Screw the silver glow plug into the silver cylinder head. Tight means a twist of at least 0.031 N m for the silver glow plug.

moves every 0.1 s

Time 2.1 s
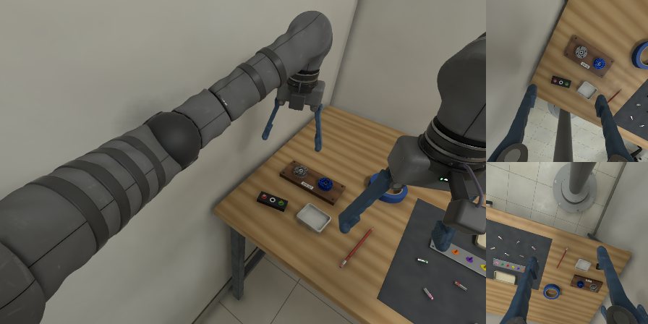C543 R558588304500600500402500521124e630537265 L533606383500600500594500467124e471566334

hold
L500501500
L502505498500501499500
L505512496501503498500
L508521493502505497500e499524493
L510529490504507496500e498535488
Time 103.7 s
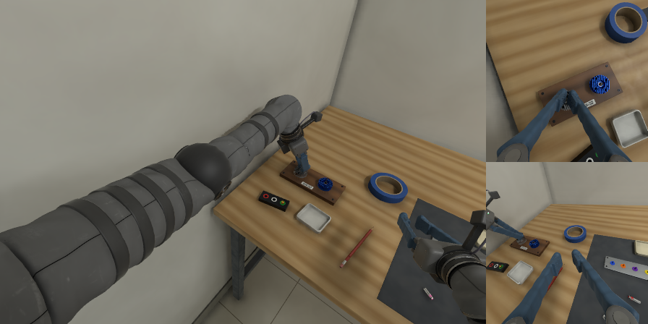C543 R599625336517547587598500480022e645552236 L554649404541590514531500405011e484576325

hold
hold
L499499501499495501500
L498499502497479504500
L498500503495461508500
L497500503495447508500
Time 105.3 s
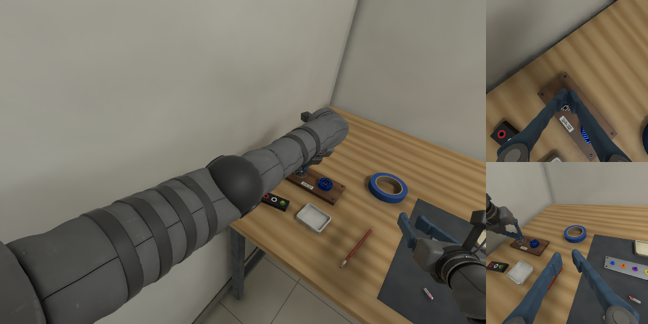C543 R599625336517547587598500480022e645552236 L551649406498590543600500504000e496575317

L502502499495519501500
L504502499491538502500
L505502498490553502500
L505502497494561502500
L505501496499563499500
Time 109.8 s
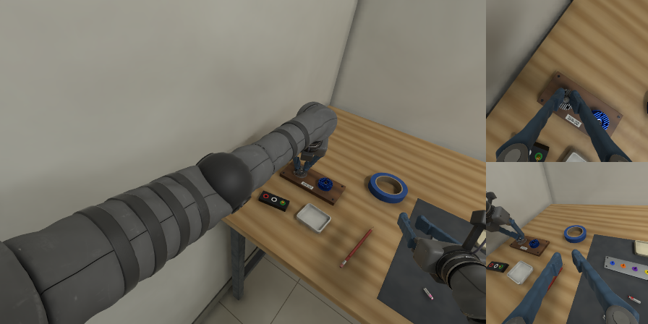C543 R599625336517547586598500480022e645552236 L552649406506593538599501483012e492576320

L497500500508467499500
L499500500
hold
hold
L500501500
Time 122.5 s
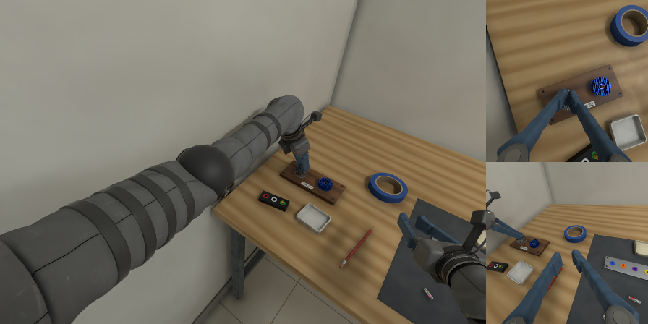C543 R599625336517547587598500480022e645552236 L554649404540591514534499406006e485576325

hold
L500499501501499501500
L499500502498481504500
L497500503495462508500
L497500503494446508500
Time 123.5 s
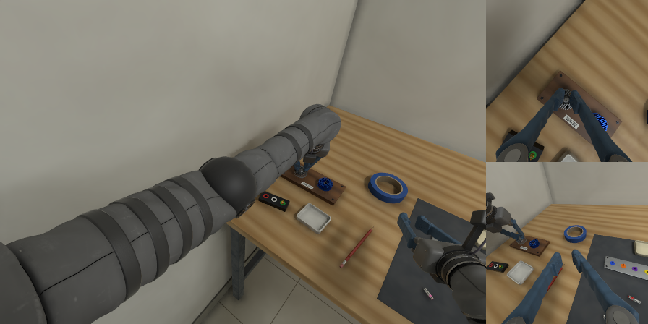C543 R599625336517547587598500480022e645552236 L551649406503592540600500492012e494577318

L498500501
hold
L499501500501498500500
L500501500
L500501500499503500500
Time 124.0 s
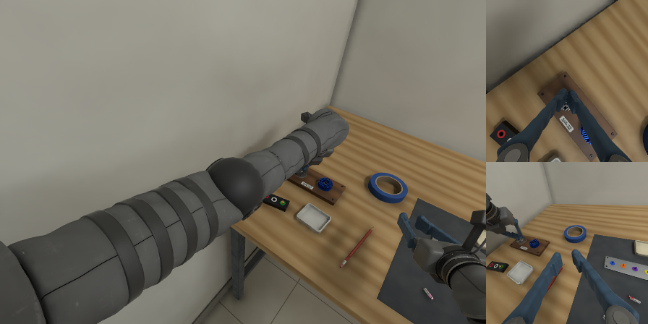C543 R599625336517547587598500480022e645552236 L551649406498590543600500504000e497576317

L502502500495520501500
L503502499490539502500e482498513
L505502498490553502500
L505502497494560501500
L505501497499563499500
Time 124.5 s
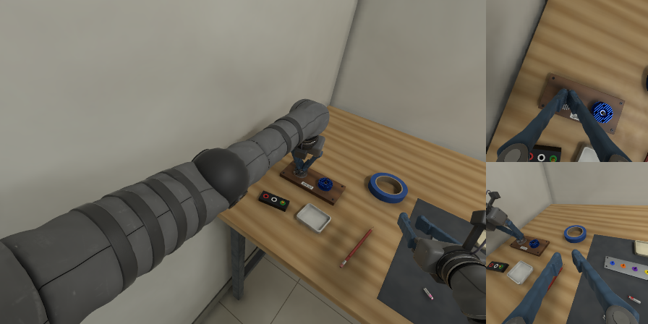C543 R599625336517547587598500480022e645552236 L552649405519594528583500445000e491575321

L504500496504562495500
L504499496506559492510
L503499497506544492506
L502499498
hold
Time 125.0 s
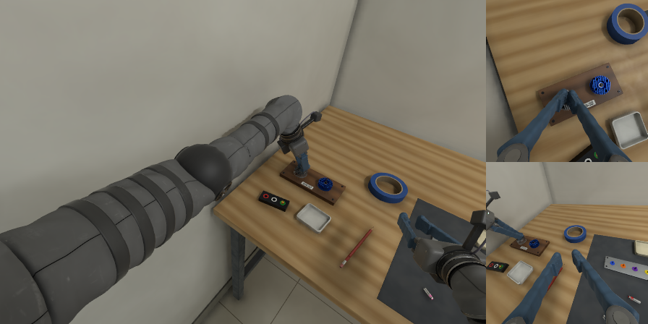C543 R599625336517547587598500480022e645552236 L554649404541590514532500405003e484576325

hold
hold
L500500500500499500500
L499500501498485503500
L498500503495467507500
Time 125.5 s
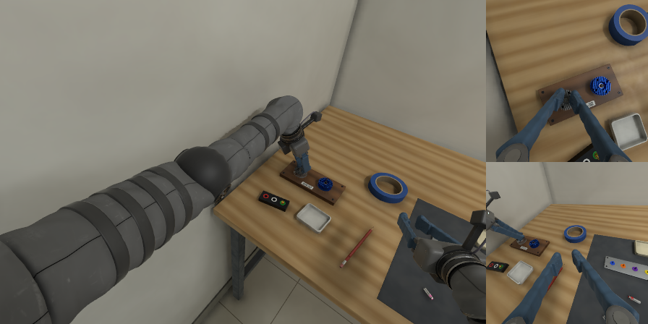C543 R599625336517547587598500480022e645552236 L553649404538591516540499408012e483577325

L498499503494451509500
L496499504496441507500
L495500504499436503500
L495500504505434499500
L496501502510436498488
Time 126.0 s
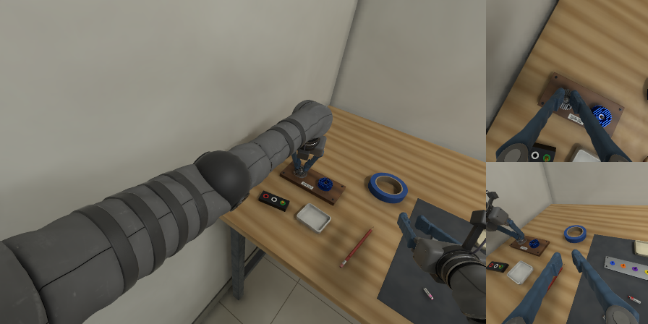C543 R599625336517547586598500480022e645552236 L552649406510593534596500472012e491576321

L496501501510453498500
L498500500507473499500
hold
L500501500501498500500
L501502500496515501500
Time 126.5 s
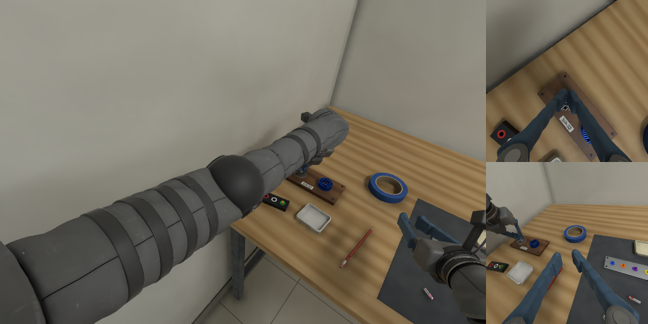C543 R599625336517547587598500480022e645552236 L551649406499590543600500503000e497575317

L503502499491535501500
L504502498490551502500
L505502498493560501500
L505501497498563500500
L504500496503563496500
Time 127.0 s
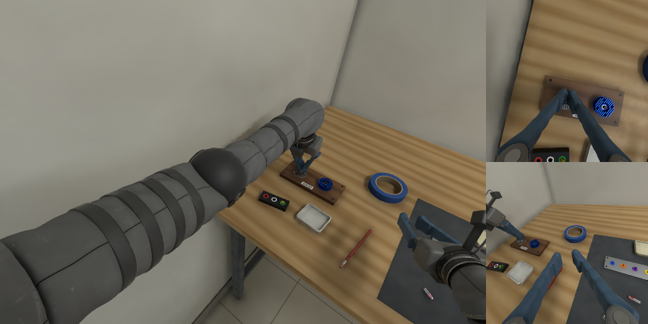C543 R599625336517547587598500480022e645552236 L553649405523594525574500433000e490575322

L504499496506561492500
L503499496506547492500
L502499498504528494500
hold
hold
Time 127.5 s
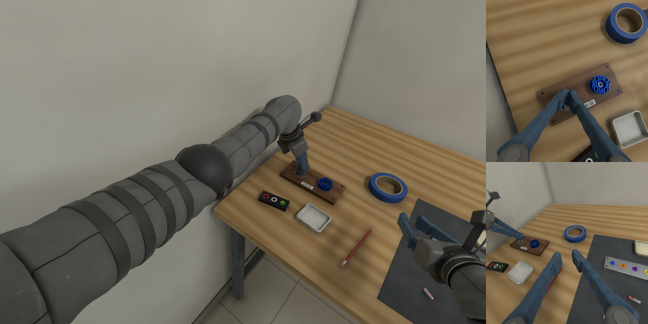C543 R599625336517547587598500480022e645552236 L554649404541590513532500405000e484576325

hold
hold
L501500500500500500510
L501500500500500500506
hold
hold
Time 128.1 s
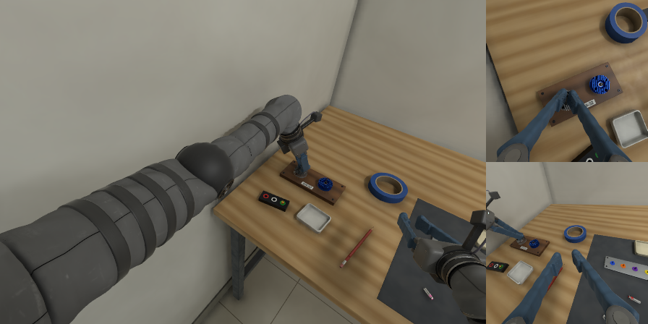C543 R599625336517547587598500480022e645552236 L554649404541590513531500405013e484575325

L500500500
hold
L499500500500495501500
L499500502497478505500
L498500503495460508500
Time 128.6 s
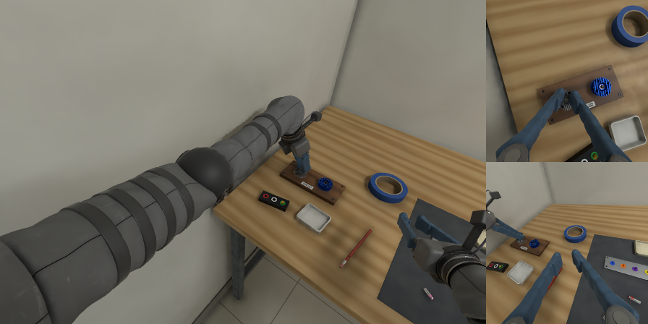C543 R599625336517547587598500480022e645552236 L553649404536592517544499410012e484577324

L497499503495446508500
L496499503497438505500
L495500503501435501500
L495501503507436499500
L495502502510442498488
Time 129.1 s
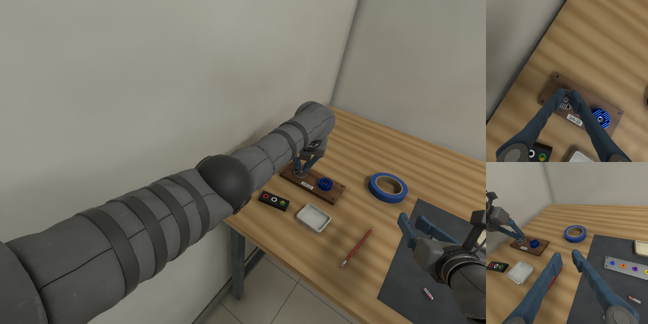C543 R599625336517547586598500480022e645552236 L552649406507593536597501478012e492577319

L497501501509460498500
hold
hold
hold
hold
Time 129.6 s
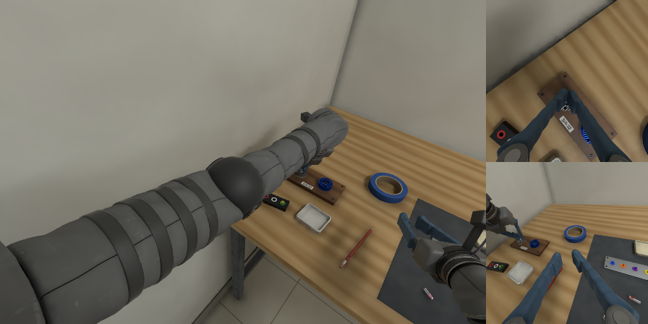C543 R599625336517547587598500480022e645552236 L551649406499590543600500504000e497576317

L500501500499504501500
L502502499495521501500
L504503499490540502500e482499513
L505502498491554502500
L505502497494561502500
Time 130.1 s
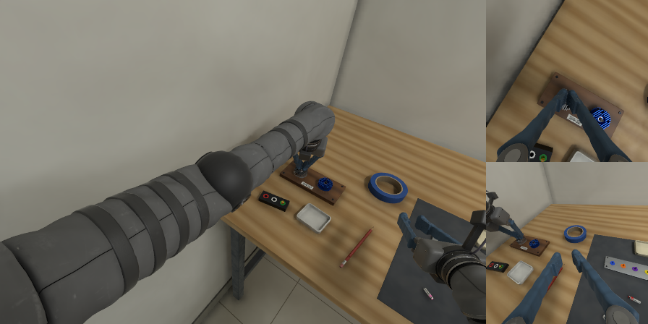C543 R599625336517547587598500480022e645552236 L552649406514594532591501459000e492575320

L505501496499563499500
L504500496503562495500
L503499495506558491510
L502499496505542492506
L502499498504523495500
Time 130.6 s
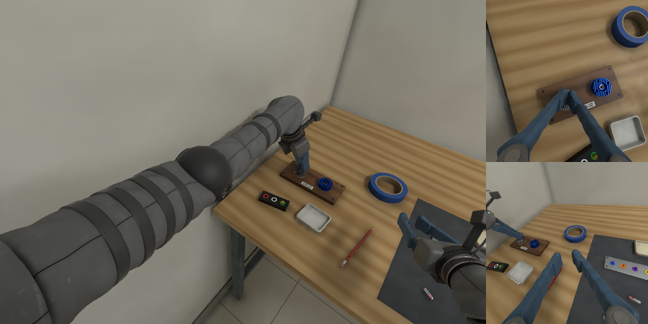C543 R599625336517547587598500480022e645552236 L553649404540591514535499407001e484577325

hold
hold
L500500500500501500500
L500500500500498501500
L499500501497483504500
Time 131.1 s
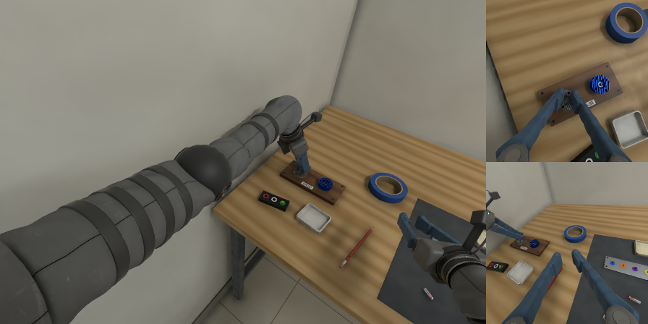C543 R599625336517547587598500480022e645552236 L554649404540591514533500406012e484576325

L498500503495463508500
L497500504495447508500
L496499504496438506500
L496499504500435502500
L495500503506435499500
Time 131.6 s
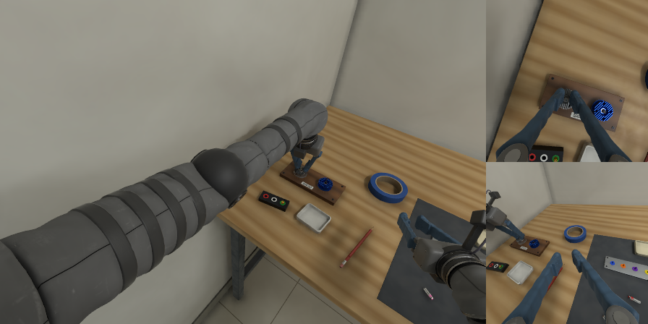C543 R599625336517547586598500480022e645552236 L552649405514594531591500457012e490575321

L495501502511439498488
L497501501510457498500
L498501501506477499500
hold
hold
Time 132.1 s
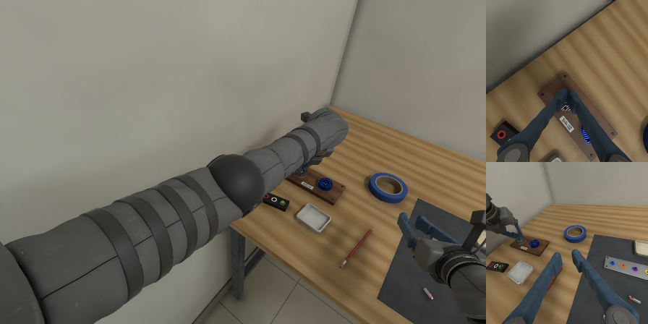C543 R599625336517547587598500480022e645552236 L551649406498590543600500503000e497575317

hold
L500501500499503500500
L502502499495519501500
L504502499491538501500
L505502498491554502500
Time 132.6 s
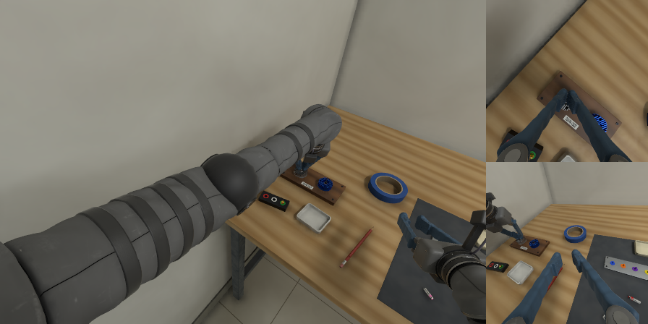C543 R599625336517547587598500481022e645552236 L552649406507593536597501478000e495575319

L505502497494561501500
L505501496499563499500
L504500496503562495500
L504499495506560492500
L503499496505544492500
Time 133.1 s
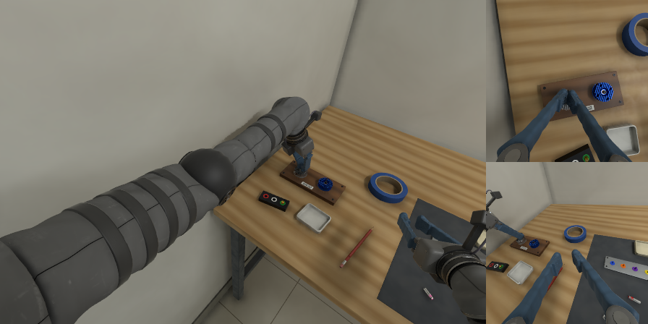C543 R599625336517547587598500481022e645552236 L553649404536592517544499410000e486577324

L502499498504525495500
hold
hold
hold
hold
L500500500500500500510
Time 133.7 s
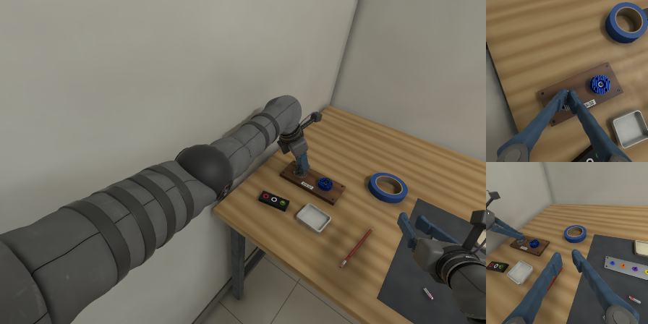C543 R599625336517547587598500480022e645552236 L554649404541590514531500405000e484576325

L500500500500500500506
hold
hold
L500500500500495500500
L499500501499482500500
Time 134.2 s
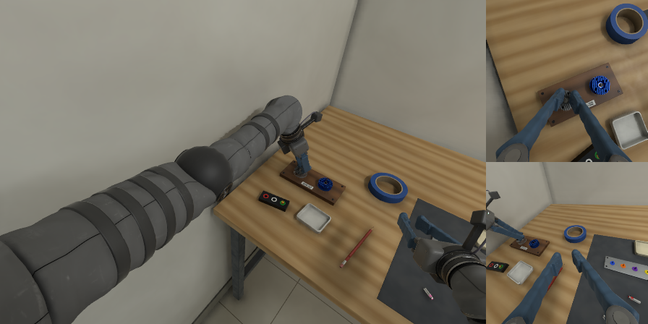C543 R599625336517547587598500480022e645552236 L554649404540590515534500406012e484577325

L497500501499468501500
L496500502500459501500
L497500502500449501500
L497500502500441500500
L497501502501443500500
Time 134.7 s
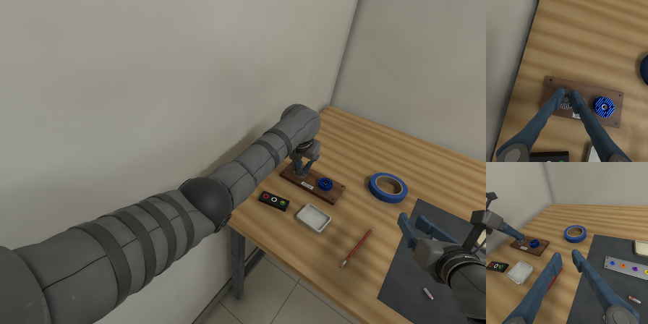C543 R599625336517547587598500480022e645552236 L552649405521591535586500449012e484588318

L497501501501451500500
L497503501501457500500
L498504500500463500488
L498504500500475500500
L498504499
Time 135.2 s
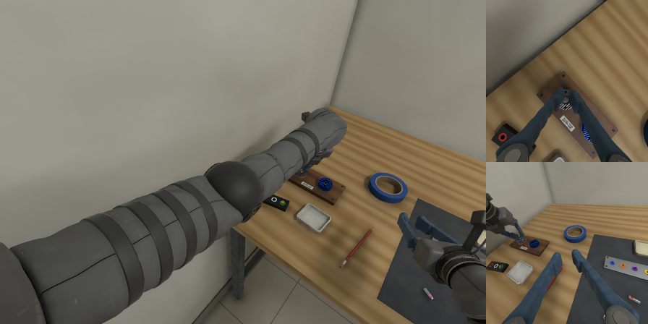C543 R599625336517547586598500480022e645552236 L551649406500591542600500500012e496577316

hold
hold
hold
L500504499
L500507499
L500510499
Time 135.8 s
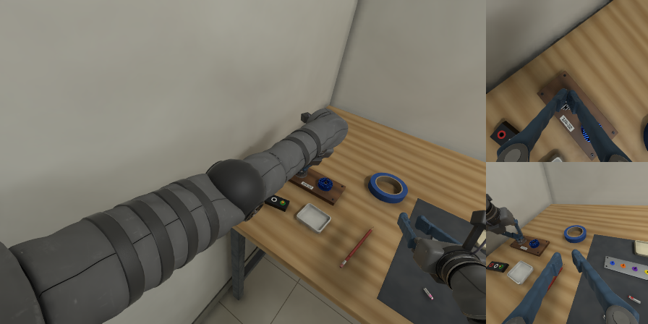C543 R599625336517547587598500480022e645552236 L551650405499591542600500502001e497576316

R500501501 L500511499
R500501501
hold
hold
L500512499
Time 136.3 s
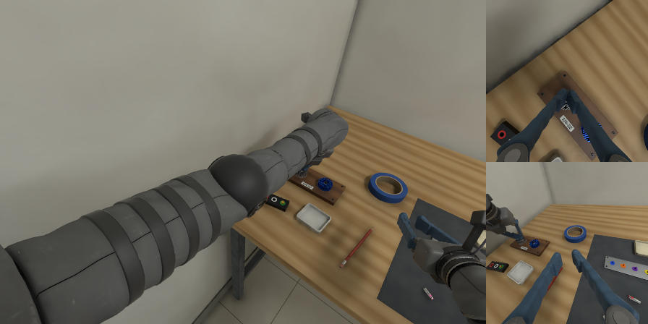C543 R599625336517547587598500480022e645552236 L551650405499591542600500502001e498574317

L500514499
L500517499e507487500
L501518499500506499500e494511499
L501518499500511499500
L501518499500516499500
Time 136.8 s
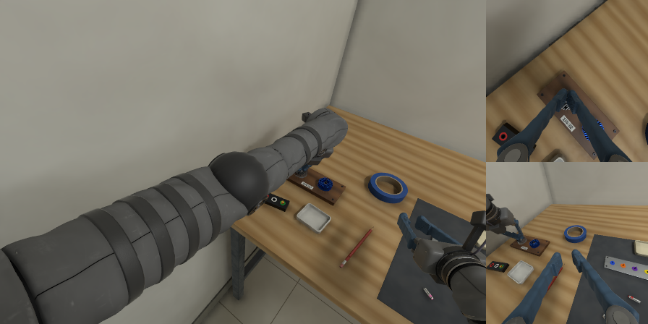C543 R599625336517547587598500480022e645552236 L551650405500591542600501497001e497575317

L501518499500520499500
L501518499500522499500
L501518498500524499500
L501518498500524500500
L501518498499524500500
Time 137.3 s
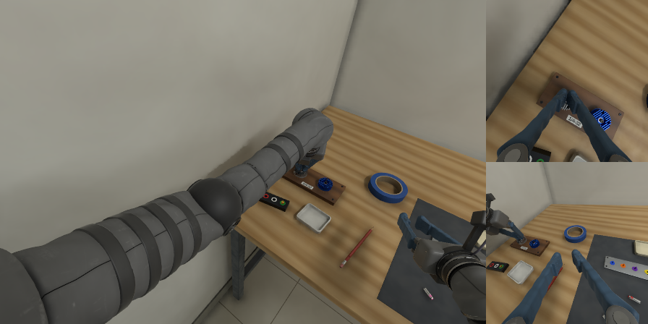C543 R599625336517547587598500481022e645552236 L552650405515590541594500466001e487588316

L501518498499524500500
L501518498499524500500
L501518498500524500500
L501518498500524501500
L501518498500524501500
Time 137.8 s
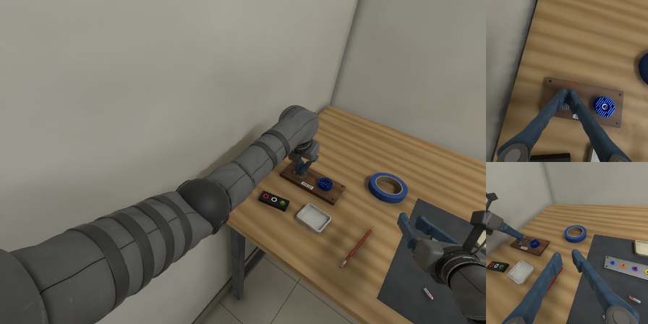C543 R599625336517547587598500481022e645552236 L553650405527590533577500436001e483589318

L501518498499524501500
L501518498499524500500
L500518498499524500500
L500518498500524500500
L500518498500524500500
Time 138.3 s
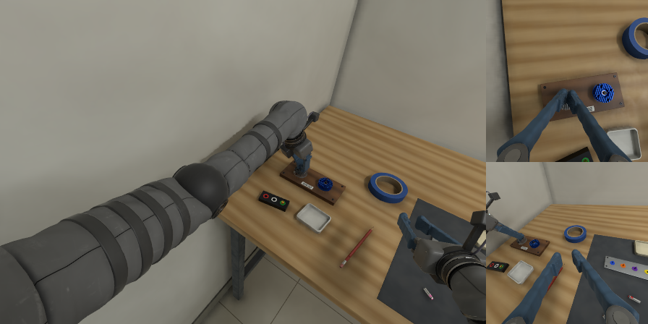C543 R599625336517547587598500480022e645552236 L553650404537591521551499414001e483583322

L500518498500521500500
L499517498501514501500
L499517498501507501500
hold
hold
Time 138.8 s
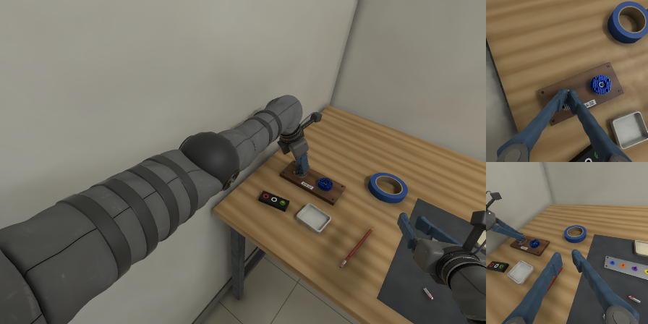C543 R599625336517547587598500480022e645552236 L553650404539591514533500406001e487570326

hold
L499509499e491520497
L499501499500500500510
L499500499501500499506
hold
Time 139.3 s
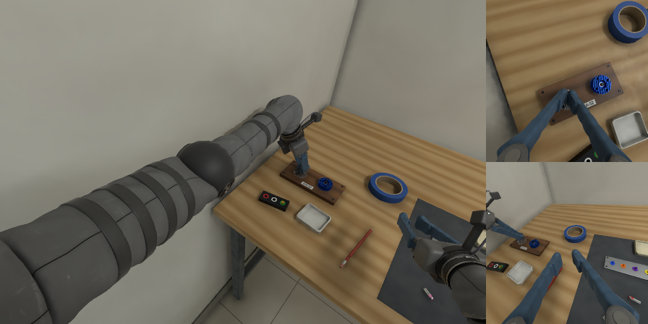C543 R599625336517547586598500480022e645552236 L553650404539591514533500406001e484575325

L500500499
R500500500 L500500499500501500500
hold
L501501500500498500500
L500500501500485500500
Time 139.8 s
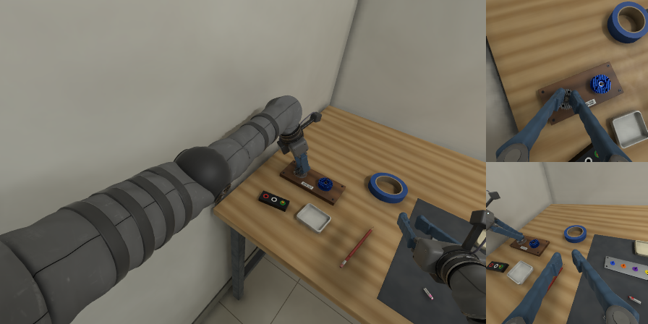C543 R599625336517547587598500481022e645552236 L553649404540591514534500406012e483577325

L499500502500471500500
L498501502500459500500
L498503502500454499488
L499504502501464499500
L500504502501479499500
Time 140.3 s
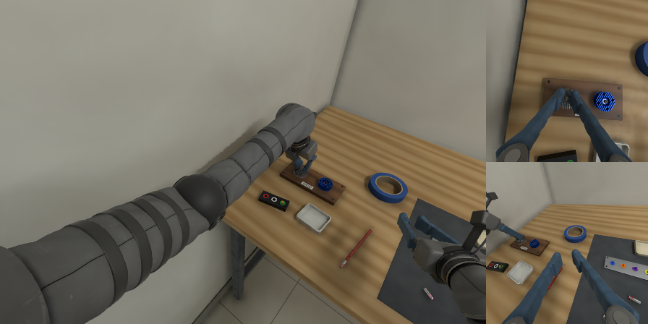C543 R599625336517547587598500480022e645552236 L552649405527591532576500435012e482589319

hold
hold
hold
hold
L501506500
L501510500
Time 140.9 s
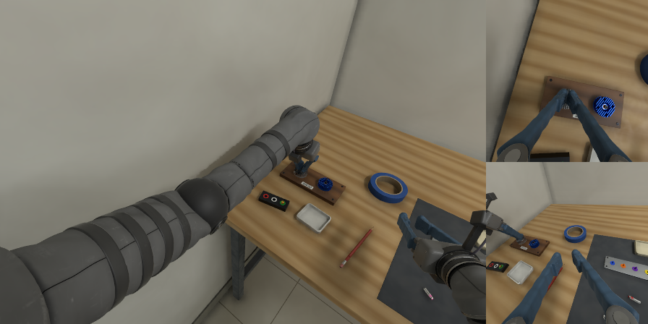C543 R599625336517547587598500480022e645552236 L552650405525590534580500440000e482589318

L501513500
L500516500499501500500
L501517500499506500500
L501517500499512500500
L501517499499517500500
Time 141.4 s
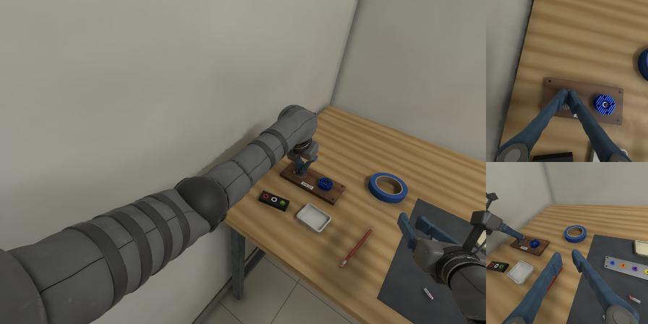C543 R599625336517547587598500480022e645552236 L552650405528591532575500434000e482589319

L501517499500519500500
L501517499500520500500
L501517499500521500500
L501517499500521500500
L501517499500520501500
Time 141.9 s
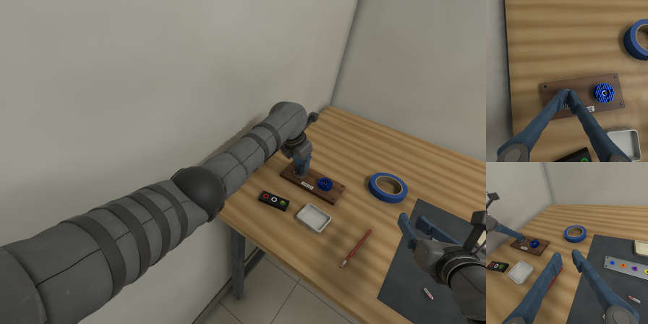C543 R599625336517547587598500480022e645552236 L553650404536590523553500415000e481585322

L501517499500520501500
L501517498500520501500
L501517498500515500500
Le514473504
hold
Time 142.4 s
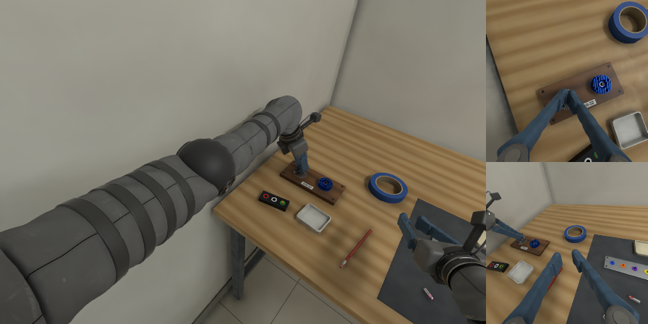C543 R599625336517547587598500480022e645552236 L553650404539591514534500406000e485573325

L500517499
Le503499499
Le503500499
Le503499499
Le503500499
Le503500498
Le502500498
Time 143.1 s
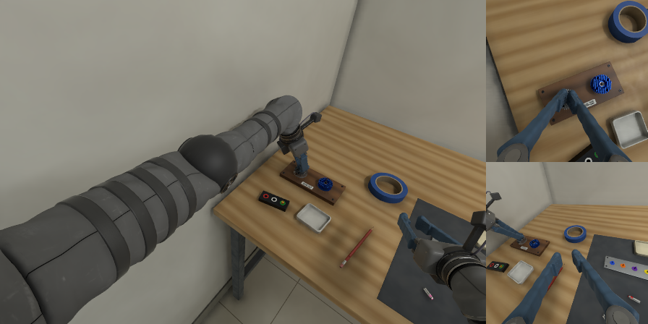C543 R599625336517547587598500480022e645552236 L553650404539591514534500406000e486571326

L501514499
L501506499
L501501499500501499510
L501500499500501499506
hold
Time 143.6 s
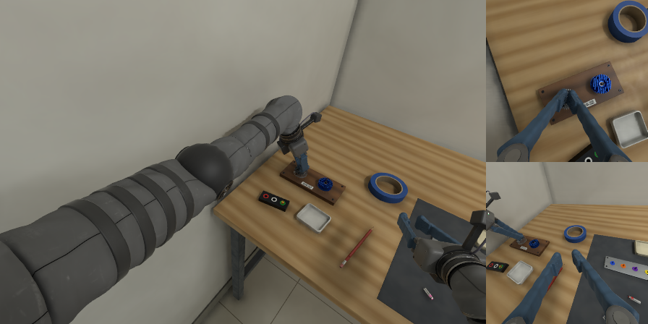C543 R599625336517547587598500480022e645552236 L553650404539591514533500406001e484576325

hold
hold
L500501501
L500501502501495500500
L500500502501481500500
